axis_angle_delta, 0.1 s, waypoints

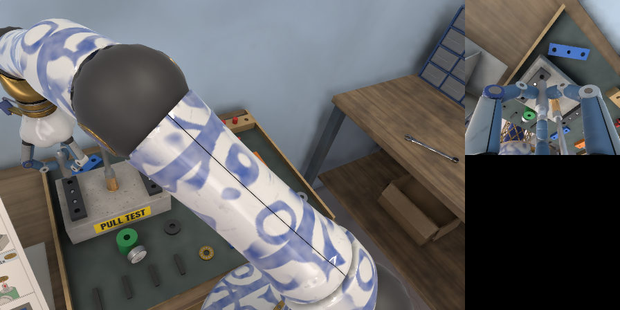R 561 277 922, -1 -1 -100, 17 -98 1, 13, tips 0 -15 132, 12 7 132, -13 7 132. Base. Camera 42 229 1453, 56 -40 -73, -47 -88 11

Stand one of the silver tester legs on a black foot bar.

position: 0.1 0.0 -0.1; rotation: 0.68 0.71 0.16 0.5; gripper: 0.0; thumb: 0.0 0.4 -0.3; index: -0.7 -0.4 -0.5; middle: 0.8 -0.4 -0.5
